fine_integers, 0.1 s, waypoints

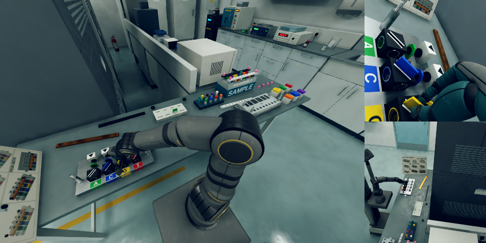R 366 256 72, 6 4 -100, 75 66 7, 0, tips 12 33 105, 14 47 105, 6 37 54. Base. Camera 11 123 583, 62 -31 -72, -45 -89 0
36628,25592,7161,12786,28266,964,0,1235,3290,10462,1351,4663,10540,552,3726,5384,0,0,0

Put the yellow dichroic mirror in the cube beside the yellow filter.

36644,25602,7184,12722,28227,966,8,1235,2905,10468,1256,5021,10529,547,3722,5365,-3,-72,0
